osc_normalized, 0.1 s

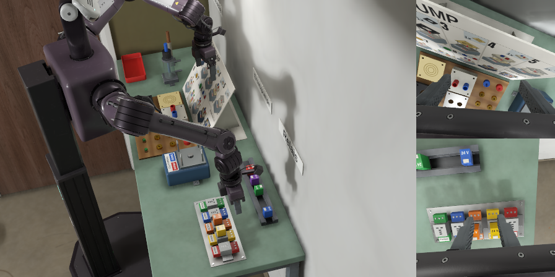R 306 -544 146, 8 -2 -100, -28 -96 0, 37. L 512 25 267, 0 0 -100, 0 -100 0, 110. Base. Camera -224 -1525 1451, 31 67 -67, 88 -48 -7

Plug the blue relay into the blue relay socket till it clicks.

[0.147, -0.001, -0.055, 0.000, -0.008, 0.015, 0.33, 0.000, 0.000, 0.000, 0.000, 0.000, 0.000, -1.00, 0.000, 0.000, 0.000]
